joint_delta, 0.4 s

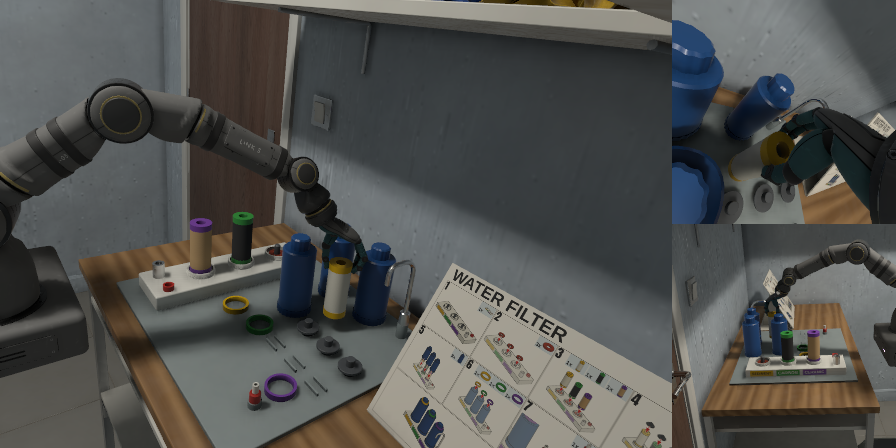R joints 14 45 -2 71 -23 32 40, 634 -192 165, 0 1 -100, 78 -63 0, 42, tips 13 12 104, 21 66 105, 6 67 105. Torso joints 573. Base. Camera 66 -805 608, 61 69 -39, 78 -62 12

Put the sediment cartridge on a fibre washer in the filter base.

R502444544387535661417485t501513498i499493499m500492498 B500500500
